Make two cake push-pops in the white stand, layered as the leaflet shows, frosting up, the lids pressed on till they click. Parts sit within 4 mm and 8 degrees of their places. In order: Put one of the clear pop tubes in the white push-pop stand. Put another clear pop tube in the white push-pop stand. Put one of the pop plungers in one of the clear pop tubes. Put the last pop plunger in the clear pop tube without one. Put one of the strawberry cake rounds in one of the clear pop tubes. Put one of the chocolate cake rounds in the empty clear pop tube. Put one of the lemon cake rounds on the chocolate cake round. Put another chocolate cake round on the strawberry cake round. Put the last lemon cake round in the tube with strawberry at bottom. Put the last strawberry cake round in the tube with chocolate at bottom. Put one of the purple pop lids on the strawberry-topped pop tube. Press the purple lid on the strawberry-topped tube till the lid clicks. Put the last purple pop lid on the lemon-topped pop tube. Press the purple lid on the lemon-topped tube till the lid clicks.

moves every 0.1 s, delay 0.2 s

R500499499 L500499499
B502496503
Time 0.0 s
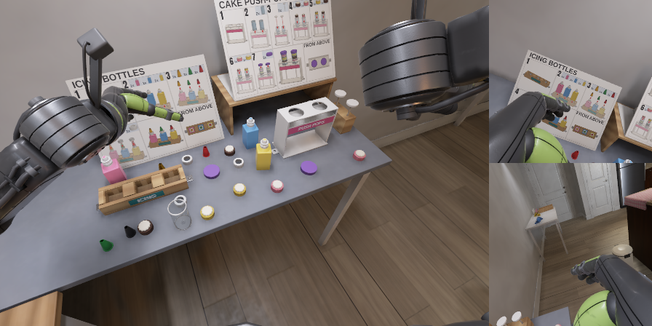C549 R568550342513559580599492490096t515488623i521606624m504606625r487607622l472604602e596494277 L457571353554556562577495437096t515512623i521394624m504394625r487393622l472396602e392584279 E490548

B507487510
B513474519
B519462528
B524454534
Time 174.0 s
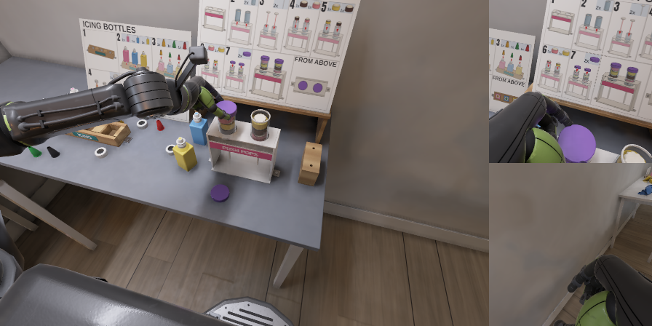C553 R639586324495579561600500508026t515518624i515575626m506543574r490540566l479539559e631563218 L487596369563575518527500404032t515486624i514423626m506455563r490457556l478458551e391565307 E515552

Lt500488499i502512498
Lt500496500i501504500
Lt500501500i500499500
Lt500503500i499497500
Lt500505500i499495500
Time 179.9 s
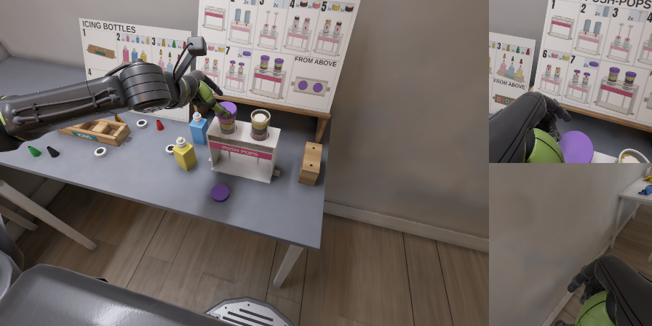C553 R639586324495579561600500508026t515518624i515575626m506543574r490540566l479539559e631563218 L487592369563575518527500404046t515495624i515412626m506456574r490459566l479461560e392563308 E515552

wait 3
L499503499
L499508498
L499510499
L499509499
L500505499
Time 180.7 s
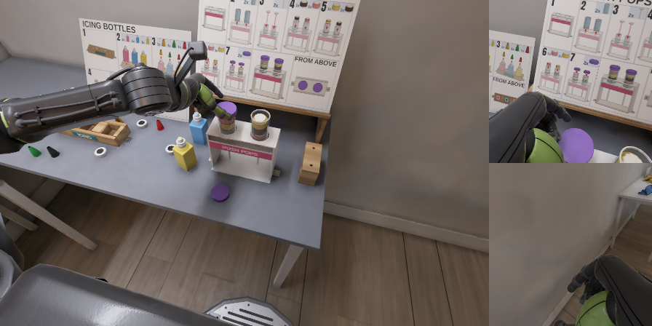C553 R639586324495579561600500508026t515518624i515575626m506543574r490540566l479539559e631563218 L487595369563575518527500404046t515495624i515412626m506456574r490459566l479461560e391564308 E515552

hold
L499500499
hold
hold
hold
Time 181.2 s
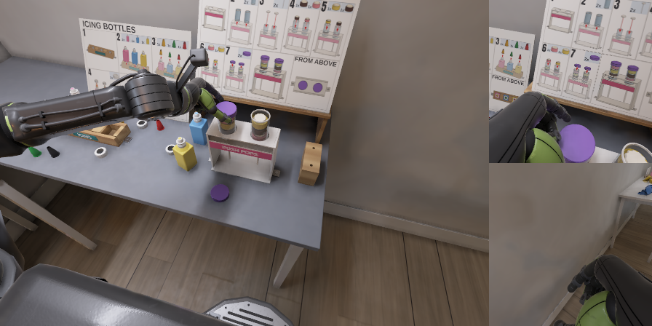C553 R639586324495579561600500508026t515518624i515575626m506543574r490540566l479539559e631563218 L487597369563575518527500404046t515495624i515412626m506456574r490459566l479461560e392564308 E515552

Lt500493501i500504500
hold
Lt500494500i500504500
Lt500497500i500504500
Lt500498500i500504500
Lt500497500i500504500
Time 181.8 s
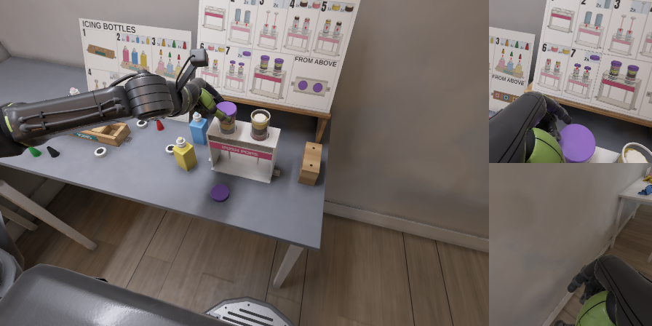C553 R639586324495579561600500508026t515518624i515575626m506543574r490540566l479539559e631563218 L487597369563575518527500404037t515488624i515416626m506456574r490459566l479461560e391564308 E515552

Li500504500
Lt500497500i500505500
Lt500499500i500502500
Lt500493499i501507499m500500498r500500499l500500499
Lt500487498i501512498m500500497r500500497l501500497
Lt500485498i501514498
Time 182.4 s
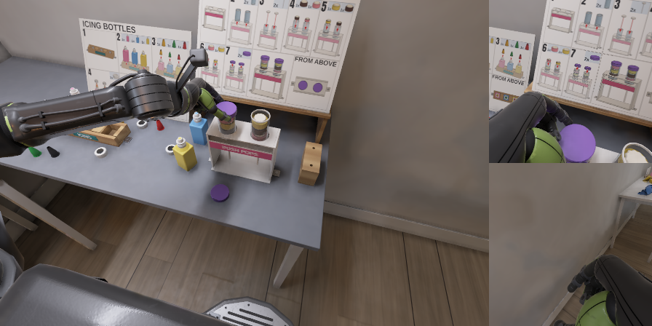C553 R639586324495579561600500508026t515518624i515575626m506543574r490540566l479539559e631563218 L487597369563575518527500404033t515487625i515420626m506456574r490459566l479461559e392564308 E515552

Lt501484498i501515498m500500497r500500497
Lm500500497r500500497l501499497
Lm500500497
Lm500500497r500500497
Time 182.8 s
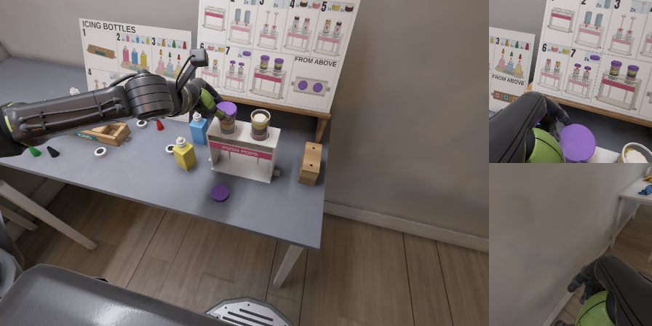C553 R639586324495579561600500508026t515518624i515575626m506543574r490540566l479539559e631563218 L487597369563575518527500404032t515485624i515421625m506456570r490460562l479461556e391564308 E515552

Lm500500497r500500497l500500498
L499498499
L499495499m500500497r500499497l500500498
L499493500
L499493500
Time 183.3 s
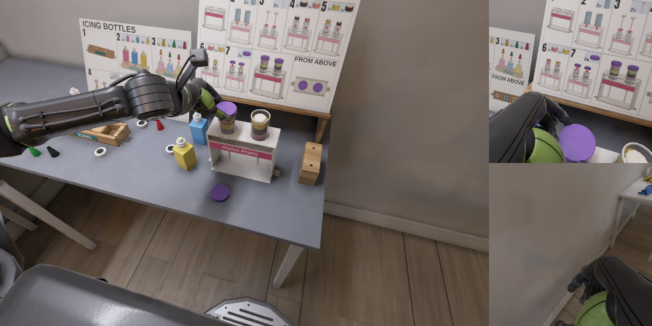C553 R639586324495579561600500508026t515518624i515575626m506543574r490540566l479539559e631563218 L487597369563575518527500404032t515485624i515421625m506456566r490460558l479460553e391564308 E515552

L499495499m500499498r499499499l500499499
hold
hold
Lr500498499l500499499
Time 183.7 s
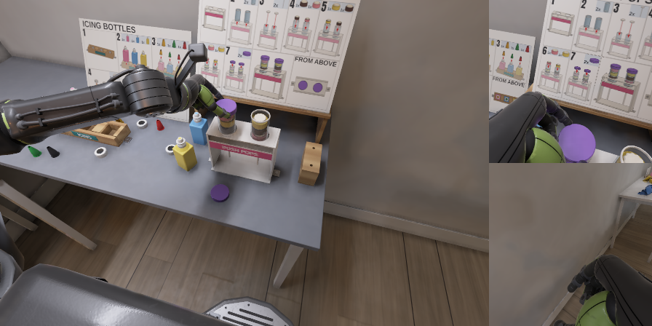C553 R639586324495579561600500508026t515518624i515575626m506543574r490540566l479539559e631563218 L487595369563575518527500404032t515485624i515421625m506455564r490458557l479459552e391564308 E515552

hold
L500500499
L500502499
L499504499
L499504499
L499503499
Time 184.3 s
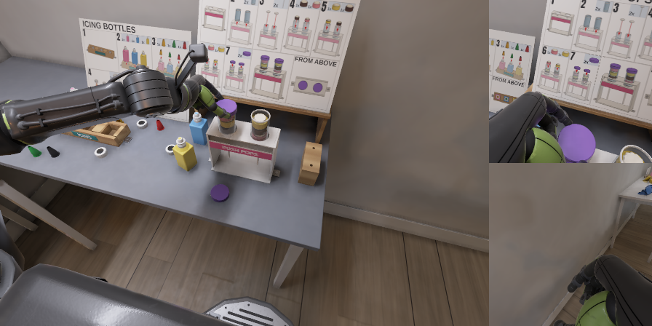C553 R639586324495579561600500508026t515518624i515575626m506543574r490540566l479539559e631563218 L487595369563575518527500404032t515485624i515421625m506455563r490457556l478458550e392564308 E515552

hold
hold
Lt501488499i501511499
Lt500496500i500504500
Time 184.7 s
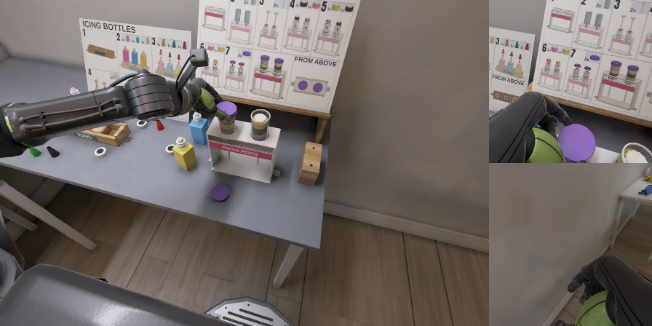C553 R639586324495579561600500508026t515518624i515575626m506543574r490540566l479539559e631563218 L487597369563575518527500404032t515485624i515421625m506455563r490457556l478458550e392565308 E515552

Lt500501500i500499500
Lt500503500i500497500
Lt500505500i500495500
Lt500509500i500491500m500501505r500502504l500501504
Lt500507500i500494500m500501506r500501503l500501503
Lt500504500m500500506r500502506l501502506
Lm500500506r500501503l500501503
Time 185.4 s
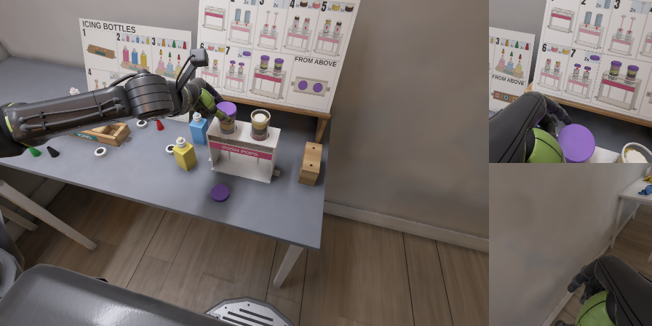C553 R639586324495579561600500508026t515518624i515575626m506543574r490540566l479539559e631563218 L487597369563575518527500404043t515493625i514413626m506456565r490458558l478459552e392565308 E515552

Lm500500505
Lm500501504r500502503l500500502
Lr500502503
Lm500500501r500501503
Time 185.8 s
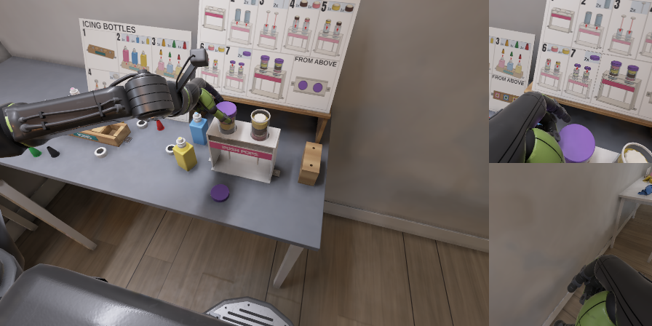C553 R639586324495579561600500508026t515518624i515575626m506543574r490540566l479539559e631563218 L487597369563575518527500404046t515495625i514412625m506456573r490459562l478460556e392565308 E515552

R497499499t500494501i500506500 L499497500r500500502l501500502
R485504500500498500500t500483501i500517500 L498484499
R470509501500495500500 L495469499500498500500r500499501
R458513502500493500500 L490460498500491502500e501483505
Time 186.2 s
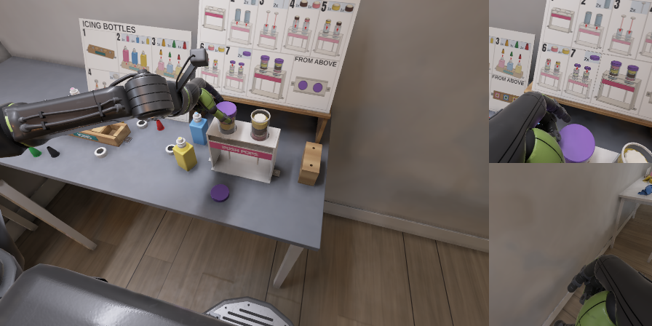C553 R638586324495579561600500508030t515516624i515578626m506543574r490540566l479539559e631563218 L487596369563575518527500404046t515495625i514412625m506456574r490461565l479460559e391564308 E515552

R452515502501492500500t500496499 L486458497499486503500e507482509
R449516503501492500500 L485462497499485503500e507485509
R448517503500491500500 L487469497499488503500e508485508
R448517503500491501500 L492482498499493502500e505491505
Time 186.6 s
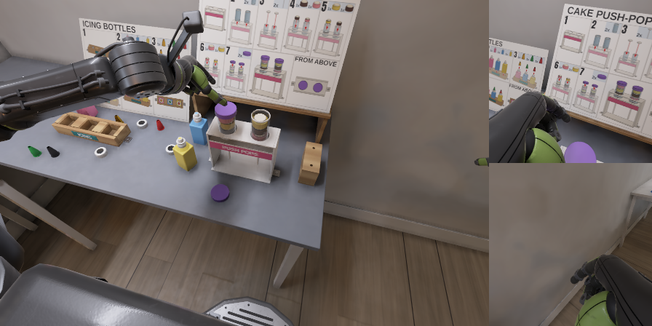C553 R619592325488578561598500519051t515502625i515592626m506543574r490540566l479539559e630569222 L483579369558577526541500409046t515495625i515412625m506456574r490460566l479460559e393557310 E515552

R449516503500492501500
R448518503500492500500 L499500500
R448517503500491500500
R448517502500491500500e486526524 L499499499
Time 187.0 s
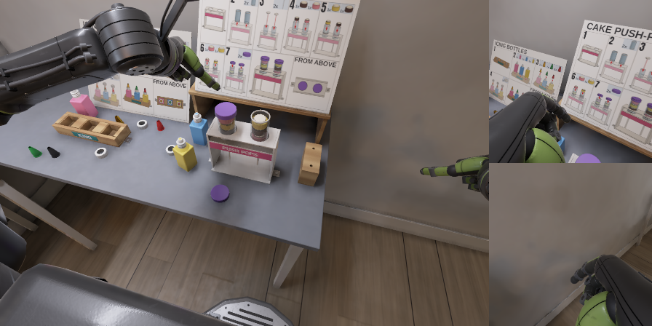C553 R597600326480578559595501531051t515501624i515592626m506543574r490540566l479539559e627580231 L480573368554579530549500413046t515495625i515412625m506456574r490460566l479460559e394555311 E515552

R448517502501491500500e483525525
R448517503501491500500e480526525
R448517503500491501500e477526524
R449517502500492501500e475525524
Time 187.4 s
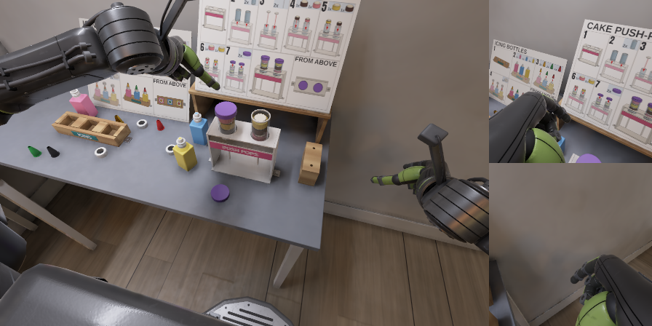C553 R574608327473578557590500543051t515501624i515592626m506543574r490540566l479539559e619591241 L480573368554579530549500413046t515495625i515412625m506456574r490460566l479460559e394555311 E515552

R449517502500492500500e473523523
R449517502500491500500e472521521
R449517502501491501500e471519519
R449517502501491501500e470518518
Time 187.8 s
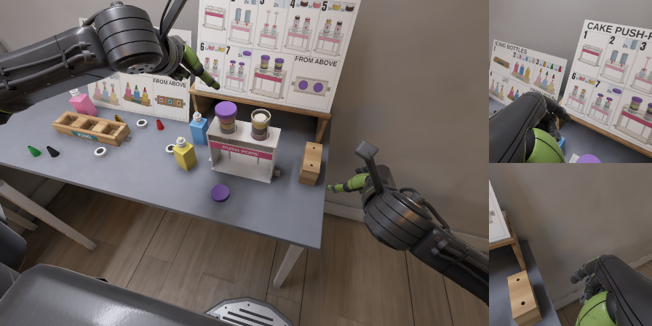C553 R551615329465578553584500554051t515501624i515592626m506543574r490540566l479539559e608601252 L480573368554579530549500413046t515495625i515412625m506456574r490460566l479460559e394555311 E515552

R449516502500491500500e468516518
R449516502500492500500e467515517
R449517503501492501500e468513515
R449517503501491501500e468511513
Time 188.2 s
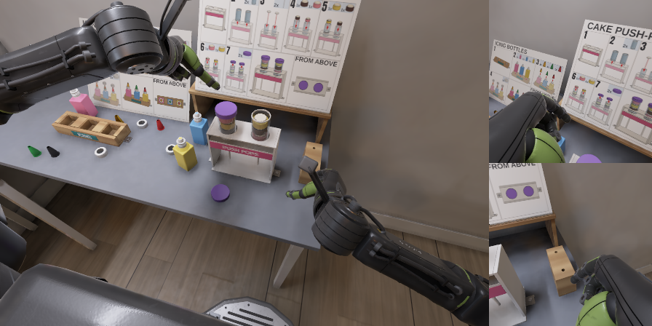C553 R528622330458577548576500565051t515501624i515592626m506543574r490540566l479539559e594609260 L480573368554579530549500413046t515495625i515412625m506456574r490460566l479460559e394555311 E515552

R450516502500491501500e468509512
R452516501500492501500e468507512
R454515502501492500500e469506510
R461512502501493500500e473504508
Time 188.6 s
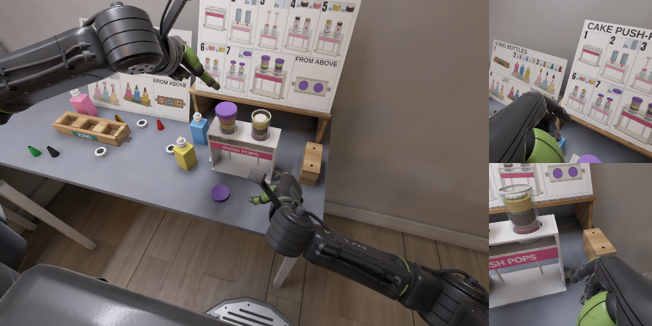C553 R505630331452576543567501574051t515501624i515592626m506543574r490540566l479539559e580613265 L480573368554579530549500413046t515495625i515412625m506456574r490460566l479460559e395555311 E515552

R469509500500495501500e479502506
R484505499500497501500
R496501499
hold
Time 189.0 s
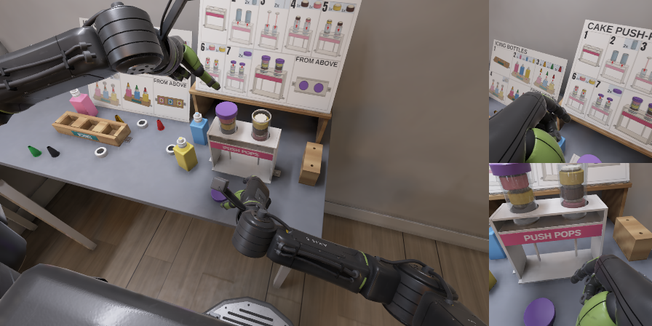C553 R489635332448576539560500580051t515501624i515592626m506543574r490540566l479539559e571614268 L480573368554579530549500413046t515495625i515412625m506456574r490460566l479460559e395555311 E515552

hold
hold
hold
L501498498
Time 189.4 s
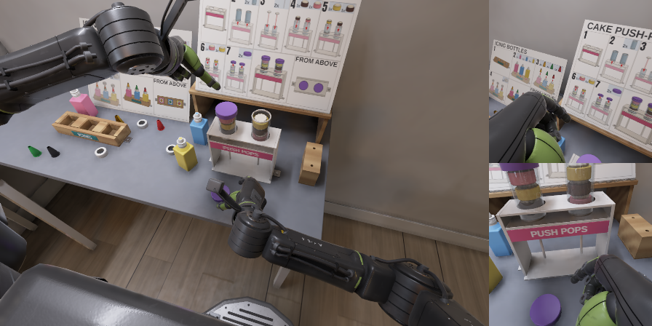C553 R489636332448576539560500580051t515501624i515592626m506543574r490540566l479539559e571614268 L480573368554579530549500413046t515495625i515412625m506456574r490460566l479460559e395555311 E515552

R501499500
hold
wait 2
R494503505t500504500i500497499
R487507512
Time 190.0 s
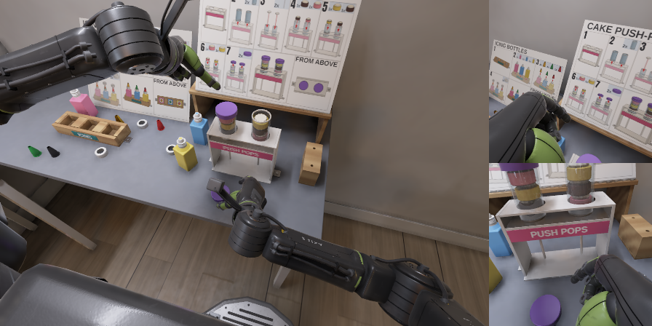C553 R489636332448576539560500580051t515501624i515592626m506543574r490540566l479539559e571614268 L480573368554579530549500413046t515495625i515412625m506456574r490460566l479460559e395555311 E515552

R483511514i500497500
R484514513t500508500i500494500m500500499
R489516509t500501500i500499500m499500500
R495515504e493500501
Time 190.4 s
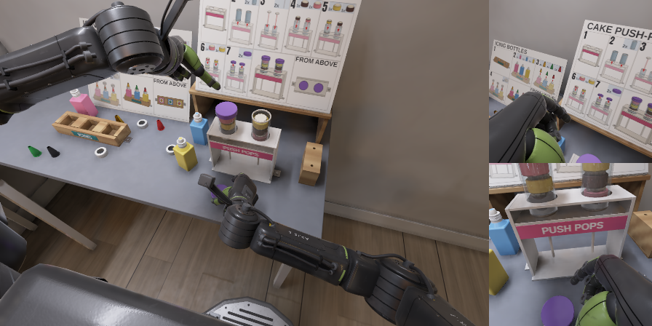C553 R482641338448576539560500580044t515506624i515588625m506543574r490540566l479539559e564615270 L480573368554579530549500413046t515495625i515412625m506456574r490460566l479460559e395555311 E515552

R499514500m500500501e497501500
R501511499
R501506498
R500501499
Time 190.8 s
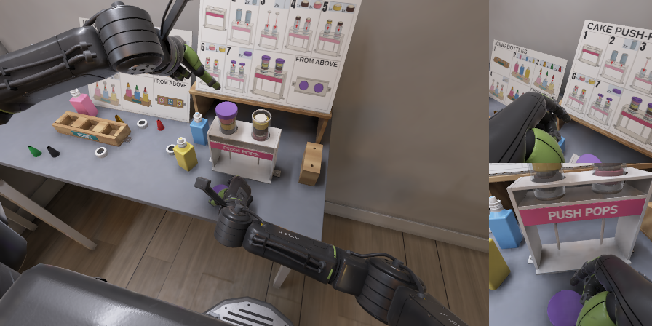C553 R481647340448576539560500580044t515506624i515588625m506543574r490540566l479539559e562615269 L480573368554579530549500413046t515495625i515412625m506456574r490460566l479460559e395555311 E515552

R500500499
hold
Rt500505500i500494500
hold
Rt500505500i500494500
Rt500505500i500494500
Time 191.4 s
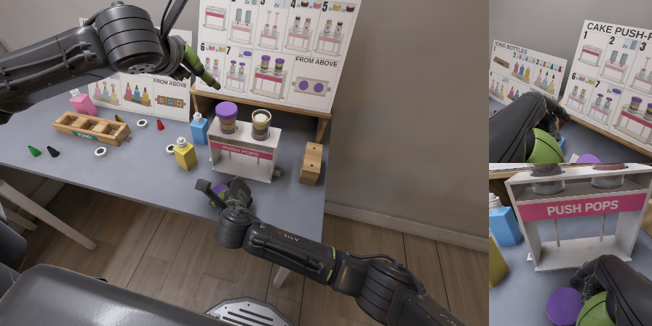C553 R481647340448576539560500580040t515509624i516585625m506543575r490540566l479539559e562615269 L480573368554579530549500413046t515495625i515412625m506456574r490460566l479460559e395555311 E515552

Ri499494500
Rt499504500
Rt499504500i499495500
Rt499500500i500499500
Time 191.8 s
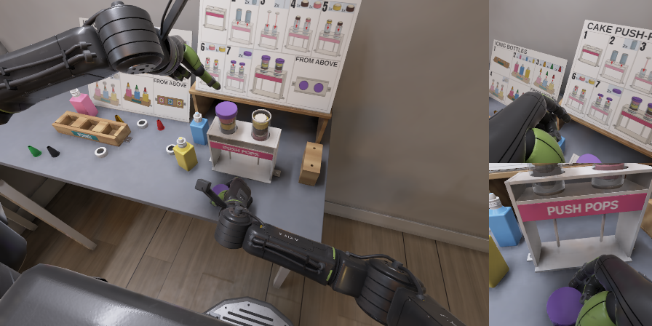C553 R481647340448576539560500580033t515513624i515580625m506543574r490540565l479539559e562615269 L480573368554579530549500413046t515495625i515412625m506456574r490460566l479460559e395555311 E515552

Rt500505500i500494500m500500499r500500499
Rt501510499i501488499m500500497r500500497l500500498
Rt500514498i501485498l501500497
Rm500500497r500500497
Rt500515498i501484498m500500497r500500497l501501497
Rm500500497
Rm500500497r500500497l500500498
R500498499m500500497r500500497l500500498
R500491499
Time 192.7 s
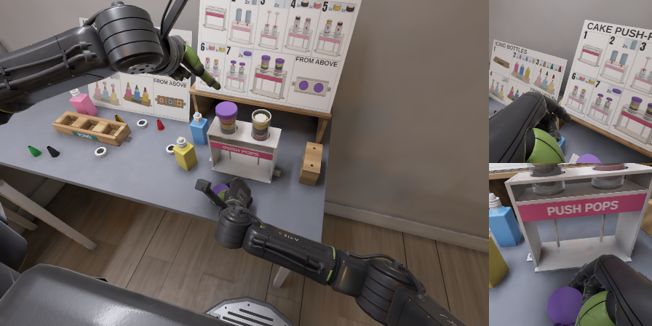C553 R481647340448576539560500580031t515515624i515579625m506543569r490540561l479540555e562615269 L480573368554579530549500413046t515495625i515412625m506456574r490460566l479460559e395555311 E515552

R500481499t501515498m500500497r500501497l500501498
R500472500
R500466500m500500497l500501498e500491511
R500458500e499488515
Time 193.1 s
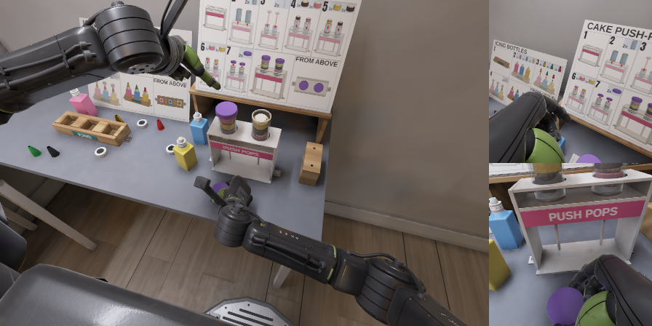C553 R481642340448576539560500580031t515514624i515578625m506544566r490541558l479540553e562614270 L480573368554579530549500413046t515495625i515412625m506456574r490460566l479460559e395555311 E515552

R501452500m500501498r499501499l500501499e498487516
R505450500e499487515
R511450499e503486514 L501498499
R521454498e511486512
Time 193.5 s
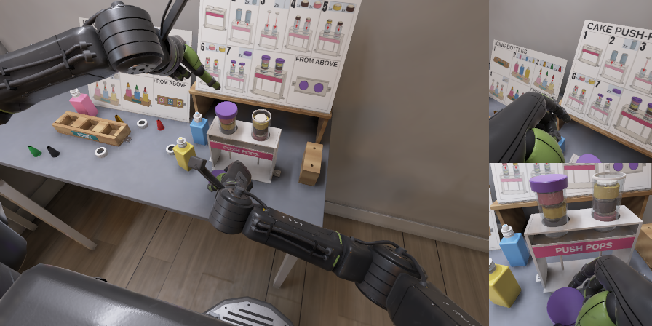C553 R481624340448576539560500580032t515514624i515578625m506544563r490542556l478541551e562609277 L480573368554579530549500413046t515495625i515412625m506456574r490460566l479460559e395555311 E515552

R530459497e519488508
R537465497e525490504
R541469499e529490501
R542471504e529488501
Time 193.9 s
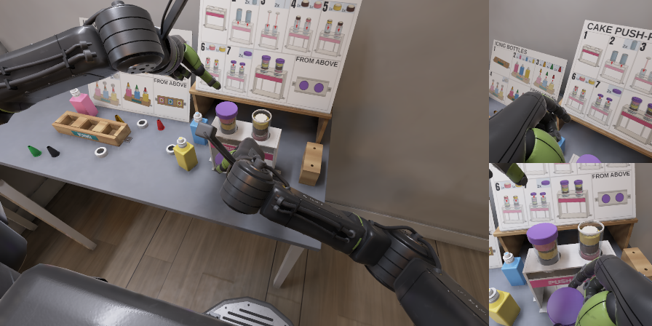C553 R491605339448576539560500580032t515514624i515578625m506545563r490542556l478542551e570604280 L480573368554579530549500413046t515495625i515412625m506456574r490460566l479460559e395555311 E515552

R540470510e527485502
R536471518e526479505
R533471526500500501500e524476507
R530473532e516477508
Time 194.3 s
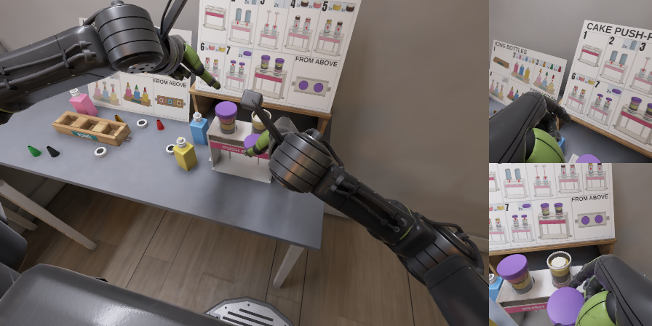C553 R509593342448576539559499580032t515514624i515578625m506545563r490542556l478542551e582597281 L480573368554579530549500413046t515495625i515412625m506456574r490460566l479460559e395555311 E515552

R527476534e510481508
R525486534e508486505
R523499530
R515513518
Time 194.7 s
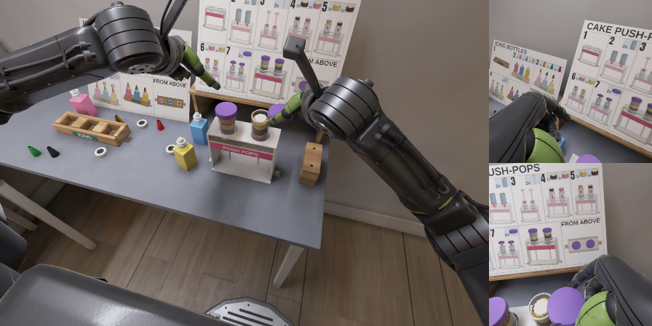C553 R521582357448576539559500580032t515514624i515578625m506545563r490542556l478542551e588588284 L480573368554579530549500413046t515495625i515412625m506456574r490460566l479460559e395555311 E515552

R507522505
R502516499
R500505498
hold
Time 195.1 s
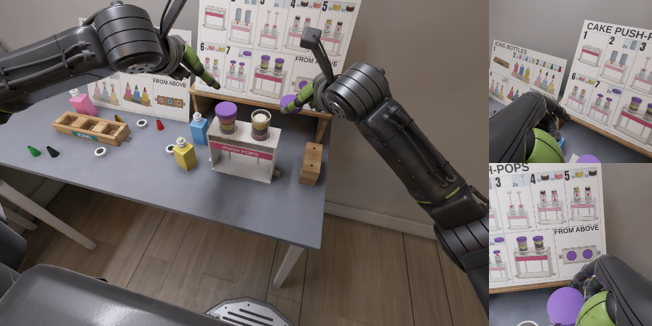C553 R526588364448576538559500580032t515514624i515578625m506545563r490542556l478542551e589591281 L480573368554579530549500413046t515495625i515412625m506456574r490460566l479460559e395555311 E515552

hold
R490499498
R480498497
R474498496
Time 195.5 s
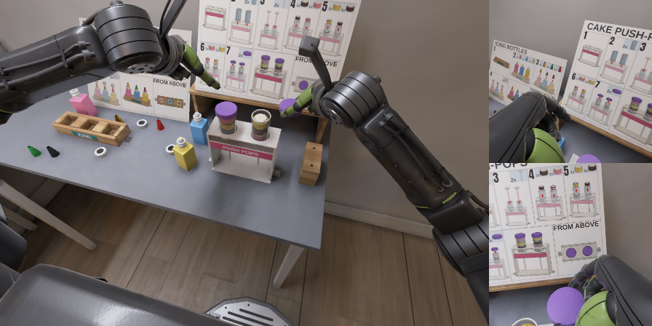C553 R526589364448576539560500580032t515514624i515578625m506545563r490542556l478542551e588591282 L480573368554579530549500413046t515495625i515412625m506456574r490460566l479460559e395555311 E515552

R474498496
R477498496e484497509
R481499497e487497507
R486502497e489500504
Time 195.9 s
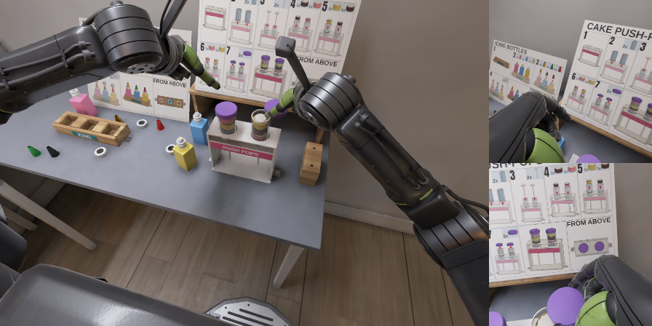C553 R514589362448576539559500580032t515514624i515578625m506545563r490542556l478542551e580591286 L480573368554579530549500413046t515495625i515412625m506456574r490460566l479460559e395555311 E515552

R490505497
R495507498
R499508499500500500500
R500507498
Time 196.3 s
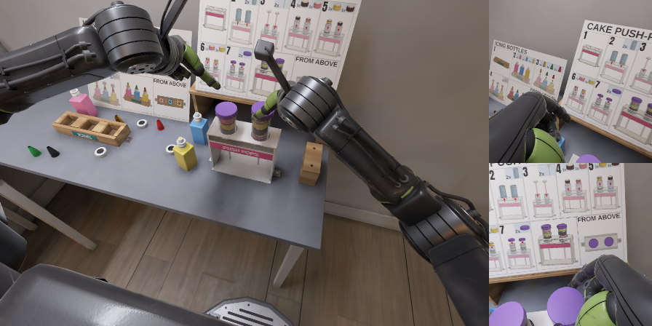C553 R508590362448576539560500580032t515514624i515578625m506545563r490542556l478542551e577592287 L480573368554579530549500413046t515495625i515412625m506456574r490460566l479460559e395555311 E515552

R501505498
hold
R501500499
hold
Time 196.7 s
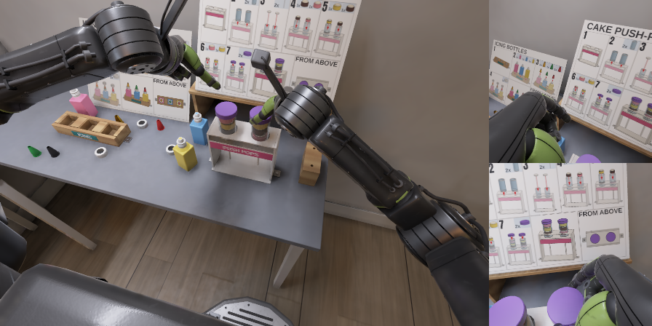C553 R508593362448576539560500580032t515514624i515578625m506545563r490542556l478542551e577593286 L480573368554579530549500413046t515495625i515412625m506456574r490460566l479460559e395555311 E515552

hold
Rt501511499i501488499r500501500
Rt500504500i500496500
Rt500499500i500501500r500499500
Rt500497500i500503500r500499500
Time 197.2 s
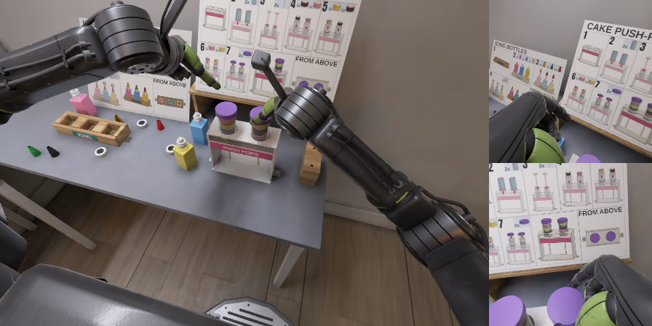C553 R508594362448576539560500580032t515514624i515579626m506545563r490542556l478542551e577593286 L480573368554579530549500413046t515495625i515412625m506456574r490460566l479460559e395555311 E515552

Rt500495500i500505500
Rt500490500i500510500m500499505r500500503l500499504
Rt500493500i500508500m500498507r500499504l500499503
Rm500498508r500499508l501498506
